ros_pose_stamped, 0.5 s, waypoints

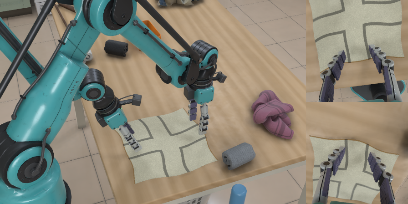R 542 -400 50, 0 0 -100, -69 -72 0, 59. L 389 -248 53, 29 -27 -92, -69 -72 0, 60. Camera -363 -686 937, 68 33 -65, 43 -90 -1
right_pose: {position: {x: 0.5420, y: -0.4001, z: 0.0498}, orientation: {x: 0.928, y: -0.373, z: 0.000, w: 0.003}}
right_gripper: {position: 0.0595}
left_pose: {position: {x: 0.3889, y: -0.2484, z: 0.0532}, orientation: {x: 0.909, y: -0.366, z: 0.187, w: 0.074}}
left_gripper: {position: 0.0600}

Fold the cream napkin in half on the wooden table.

right_pose: {position: {x: 0.5439, y: -0.3991, z: 0.0358}, orientation: {x: 0.928, y: -0.373, z: 0.000, w: 0.002}}
right_gripper: {position: 0.0589}
left_pose: {position: {x: 0.3897, y: -0.2501, z: 0.0392}, orientation: {x: 0.909, y: -0.367, z: 0.185, w: 0.074}}
